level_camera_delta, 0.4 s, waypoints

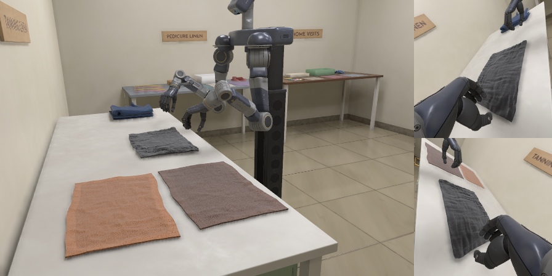R -226 377 1871, -8 98 -18, -41 -20 -89, 34, tips 15 22 124, 21 72 125, 4 71 125, -13 72 122, -28 74 109. L -69 377 1450, -19 98 9, 89 21 -41, 34, tips 15 -22 124, 21 -71 125, 4 -71 125, -12 -72 121, -27 -73 109. Base. Camera 1301, -1 28 96, 100 3 0

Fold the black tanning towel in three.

R501500499499500500499t500500500i500500500m500500500r500500500l500500500 L502500499500500500501t500500500i500500500m500500500r500500500l500500500 B516476536
